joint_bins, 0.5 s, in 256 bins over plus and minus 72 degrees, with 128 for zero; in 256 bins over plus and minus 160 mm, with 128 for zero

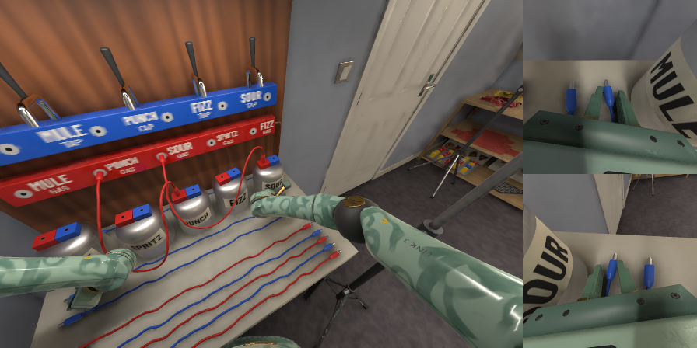R joints 68 -2 -110 48 54 -93 -31, 603 -120 19, 60 -52 -60, -66 -75 0, 26. L joints 69 64 -123 106 75 -115 26, 268 525 18, -12 79 -61, 99 15 1, 25. Torso joints 373. Base. Camera 136 -1 614, 72 -1 -69, -2 -100 0

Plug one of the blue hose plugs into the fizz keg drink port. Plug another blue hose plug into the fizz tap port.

127 127 127 125 127 130 127 61 125 128 130 126 126 129 126 58 128 128 128 128
